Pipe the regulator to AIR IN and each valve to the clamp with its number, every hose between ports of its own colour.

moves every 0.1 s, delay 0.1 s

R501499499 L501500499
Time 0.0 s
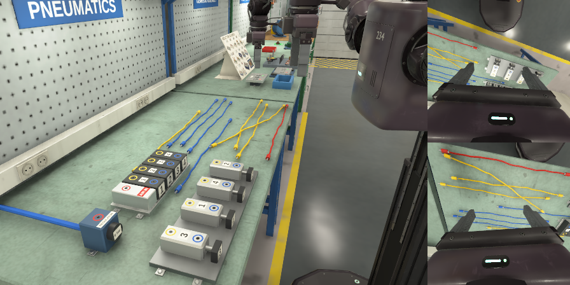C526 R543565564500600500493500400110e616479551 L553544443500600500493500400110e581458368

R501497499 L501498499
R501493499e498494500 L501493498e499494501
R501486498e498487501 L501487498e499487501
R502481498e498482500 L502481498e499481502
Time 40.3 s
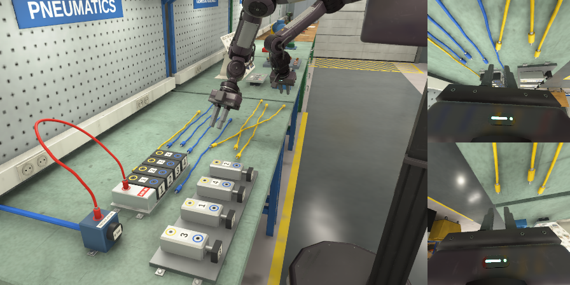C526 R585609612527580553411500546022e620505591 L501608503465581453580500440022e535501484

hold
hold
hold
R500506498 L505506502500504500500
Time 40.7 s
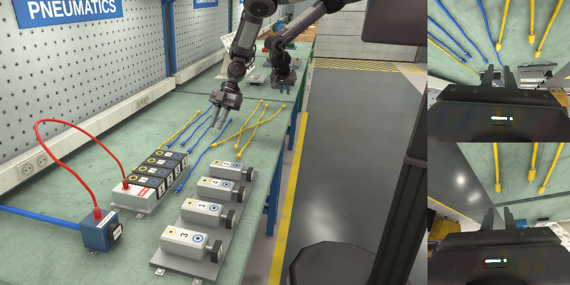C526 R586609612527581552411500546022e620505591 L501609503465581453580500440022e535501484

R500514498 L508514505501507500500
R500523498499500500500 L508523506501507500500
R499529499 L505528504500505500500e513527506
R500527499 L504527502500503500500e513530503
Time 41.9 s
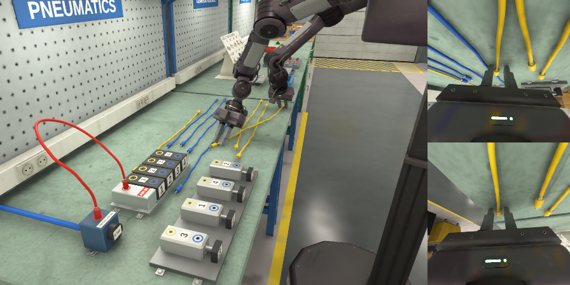C526 R585626612527581552411500547022e617516582 L503626506460581457573500432022e543516487

L491499489
L493500491
L498501496
hold
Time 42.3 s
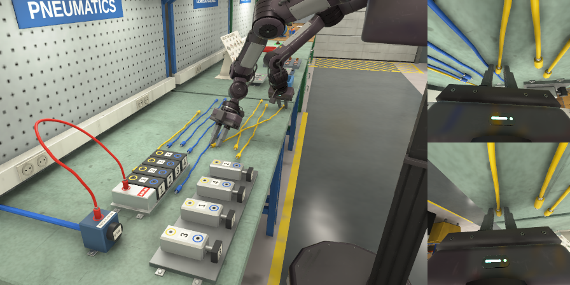C526 R585626612527581552411500547022e617516582 L500626504460581457573500432022e541516485

hold
hold
R501500499500500500478 L500501498500500500478
hold
hold
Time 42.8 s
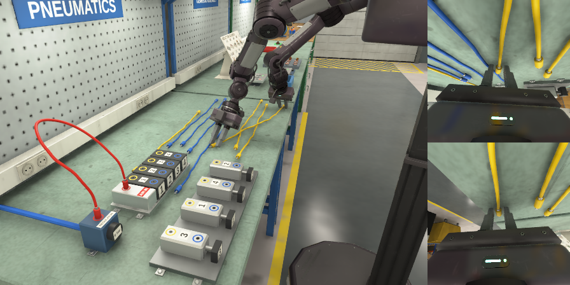C526 R585626612527581552411500546016e617516582 L500626504460581457573500432022e541516485

R501500500
hold
hold
L501501498
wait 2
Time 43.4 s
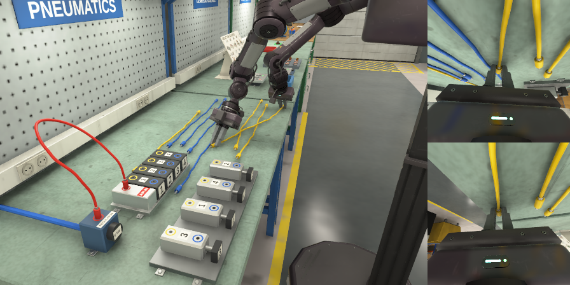C526 R585626612527581552411500546012e617516582 L500626504460581457573500432012e541516485

hold
R500492498498500501500 L502493500502500498500e493496494
R499483495495500503500 L505483503505500495500
R496470490489500506500 L512469510510500491500
R493462484483501510500 L522460517515500487500
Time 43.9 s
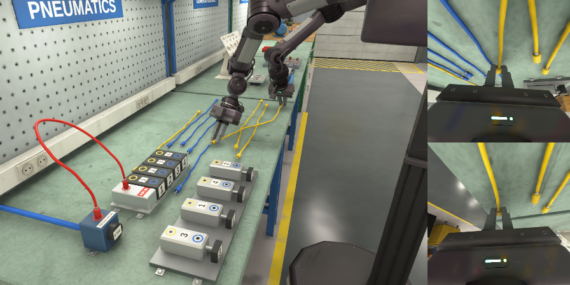C526 R583620610523587544411500546012e621509590 L502620506466587464573500432012e534508478

R490462480479501513500 L531459525519499483500
R488468477476501515500 L538464532522499480500
R486475476475502517500 L541471538523498480500
R484480476475503518500 L544476541524497480500
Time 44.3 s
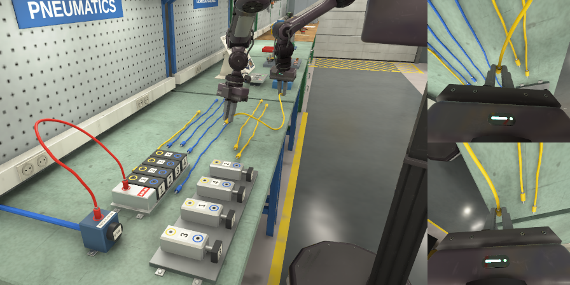C526 R578606600503599512413497549012e639499603 L517604520492599494575502433012e525497460

R483484475475504518500 L547480542524497480500
R482486474475505518500 L550482543524496481500
R482486475476507519500 L552484543525494481500
R483487477477510519500 L553485542525492482500
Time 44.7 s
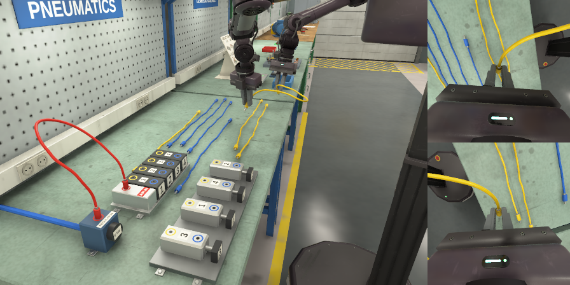C526 R570599589476594476418494557012e655501607 L538596539518594530580504440012e524501449

R484489482478513517500 L550486538524490483500
R486490488480516516500 L545489531522487484500
R490493496482519514500 L534493519520486485500
R494495503485519511500 L522496508517486487500
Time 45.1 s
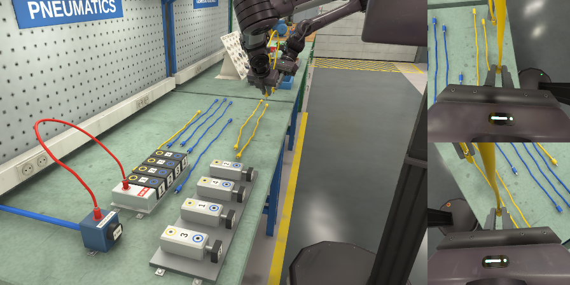C526 R564595584448575459435497576012e668507607 L557591553529572563590502456012e527512439

R498496506490515507500 L512499500511488491500
R500498506495510504500 L505501496506492495500
R500500503498505502500 L502501497503496497500
R500500501
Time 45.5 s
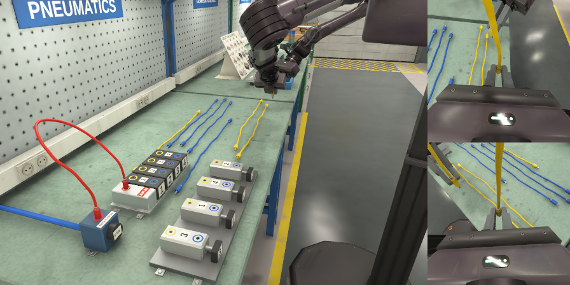C526 R564594587436567461449501586012e674509606 L560590553527562574595498468012e530517433

R500499500500500500500 L500500499
hold
hold
hold
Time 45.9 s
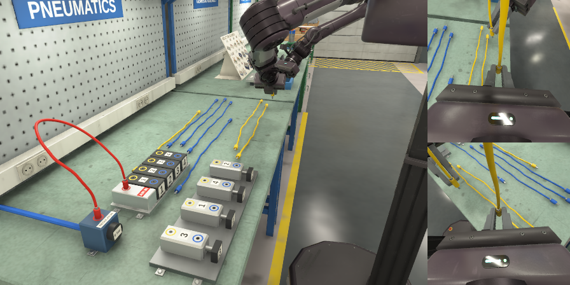C526 R563594587436566461449501586012e674509606 L560591553527562574595497468012e530517433

L501499498
R501499498 L501499498
hold
R501499499
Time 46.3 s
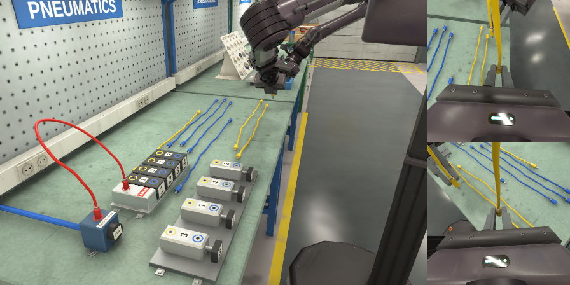C526 R564594587436566461449501586012e674509606 L560590553527562574595497468012e530517432

hold
hold
hold
hold
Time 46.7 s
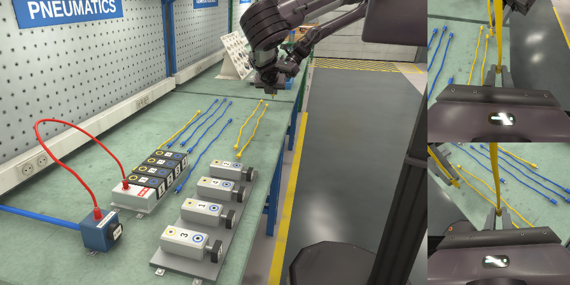C526 R564594587436566461449501586012e674509606 L560590553527562574595497468012e530517432

hold
B501501502
B502502509
B504504519
B507506529
B510508538
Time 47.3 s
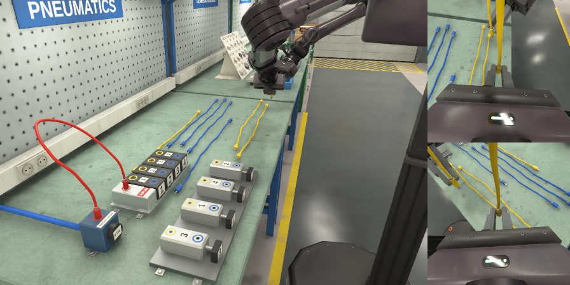C526 R558594583438566458445501584012e665509607 L556590549524562575596497472012e531517426

B511509547
B513511554
B515513561
B516515567
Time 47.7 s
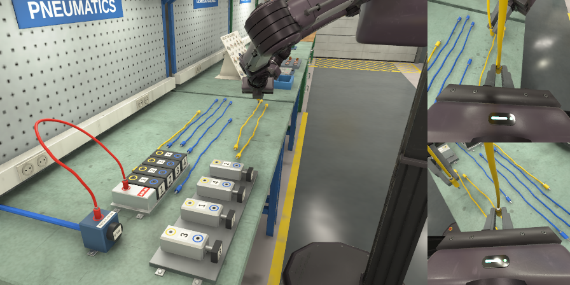C526 R536594568445566450433501575012e636509608 L539591534512562578599497486012e533517407

B516515572
B517516575
B518517577
B518517578
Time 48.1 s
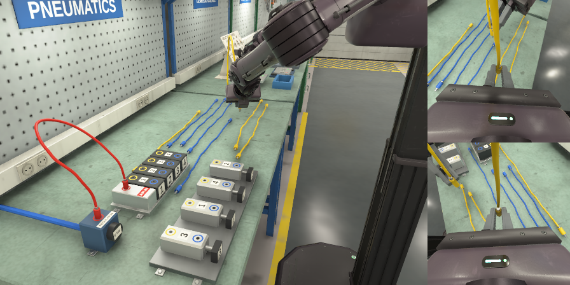C526 R509594540458566438418501558012e597509601 L519591507495562579600497509012e542517382

B518517578
B518517577
B517516574
B516515571
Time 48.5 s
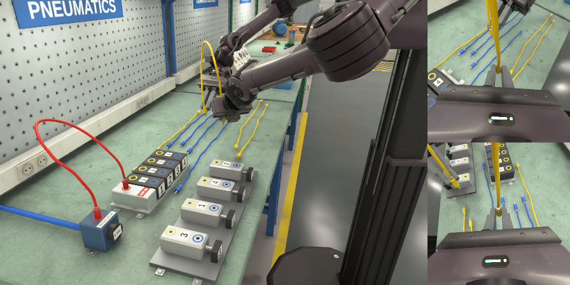C526 R487594504474567430407501536012e559509584 L505591475476562575595497532012e558517359

B515514566
L502499500500500501500 B514512559
B512510551
B510509544
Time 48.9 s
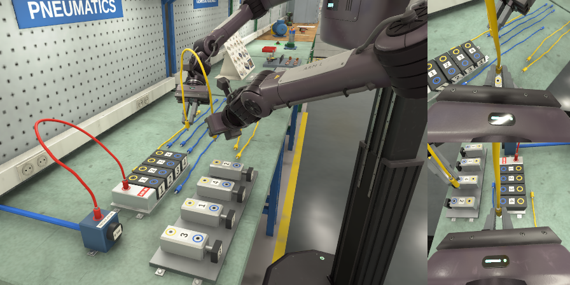C526 R477594471488567426402501518012e533509565 L500591446461561569586498550012e573517343

B509508536
B507505526
B504503516
B501501507
